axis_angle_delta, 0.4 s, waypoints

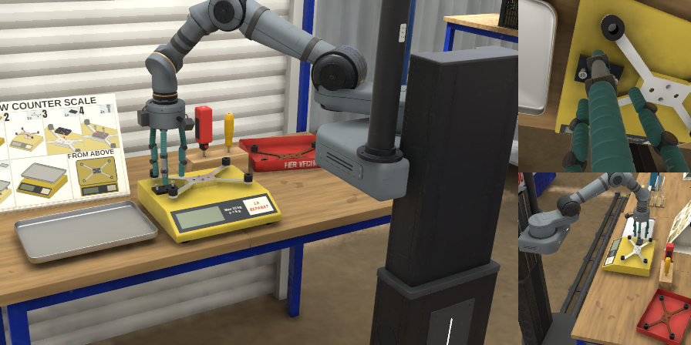R 532 377 118, -1 -1 -100, 86 -50 0, 63. Base. Camera -964 957 768, 80 -46 -37, -49 -87 3

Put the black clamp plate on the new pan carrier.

position: 0.0 -0.1 -3.1; rotation: 0.60 -0.27 0.75 0.6
base: 0.0 0.0 0.0
